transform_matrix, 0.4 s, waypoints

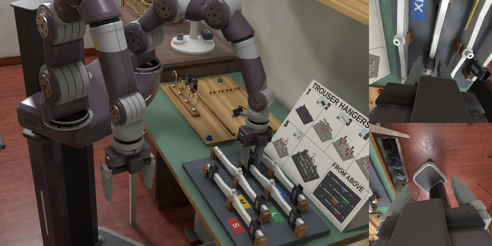R 311 -279 211, 0 0 -100, -52 -85 0, 94. L 478 162 80, 0 0 -100, -63 -78 0, 36. Base. Camera 780 -980 931, -36 76 -53, 89 46 6
right matrix: 0.853 -0.522 -0.004 0.311 -0.522 -0.853 0.003 -0.279 -0.005 0.000 -1.000 0.211; gripper: 0.094
left matrix: 0.776 -0.630 0.001 0.478 -0.630 -0.776 -0.002 0.162 0.002 0.001 -1.000 0.080; gripper: 0.036
base: 0.000 0.000 0.000

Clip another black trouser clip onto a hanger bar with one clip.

right matrix: 0.853 -0.522 -0.004 0.310 -0.522 -0.853 0.002 -0.278 -0.004 0.000 -1.000 0.211
left matrix: 0.780 -0.625 0.004 0.465 -0.625 -0.780 -0.002 0.175 0.004 -0.002 -1.000 0.132
